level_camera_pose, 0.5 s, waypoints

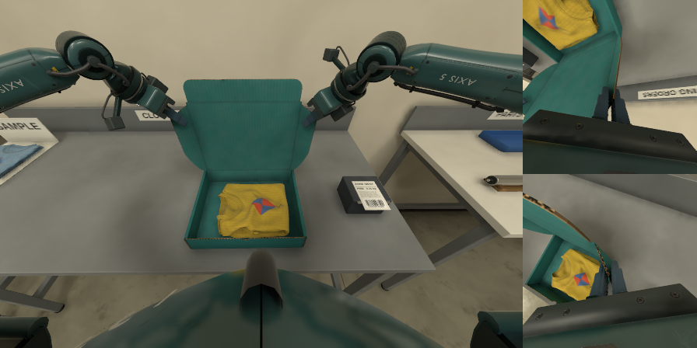R 131 250 453, -35 82 45, 78 -1 63, 8. L -219 244 449, 36 81 46, -79 0 61, 7. Base. Head 0 45. Camera 528, 0 71 71, 100 0 0
R533562363465582545578499563008 L445561362536581546421500561007 B500500500 E500500

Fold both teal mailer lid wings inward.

R530562362482582555594498534009 L448561361519581555405500532008
